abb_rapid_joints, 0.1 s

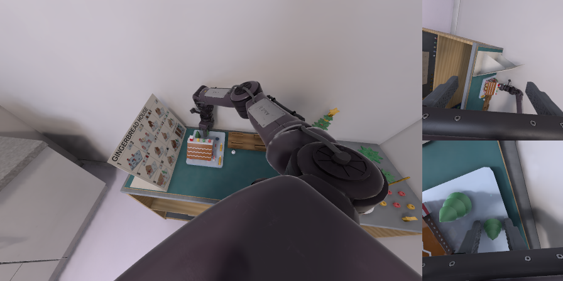R joints 78 31 -115 38 -61 17 -107, 594 -386 39, 0 0 -100, 50 -87 0, 37. L joints 105 146 -86 122 -72 48 138, 262 439 365, 66 -56 -50, 45 -23 86, 110. Torso joints 858. Base. Head -38 52. Camera 113 -45 712, 48 -38 -79, -61 -79 0
T_ROB_R: MoveAbsJ [77.9,31.2,-115.2,37.6,-61.3,17.4,-106.8], vmax, fine, tool0;
T_ROB_R: g_MoveTo 37.3;
T_ROB_L: MoveAbsJ [105.1,145.8,-85.8,122.3,-72.3,47.9,137.9], vmax, fine, tool0;
T_ROB_L: g_MoveTo 110.0;
Set_torso [857.6];
Set_base [0.0,0.0,0.0];
Set_head [-37.9,52.0];

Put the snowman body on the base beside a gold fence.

T_ROB_R: MoveAbsJ [79.1,32.2,-114.8,39.6,-62.1,16.7,-106.4], vmax, fine, tool0;
T_ROB_R: g_MoveTo 42.3;
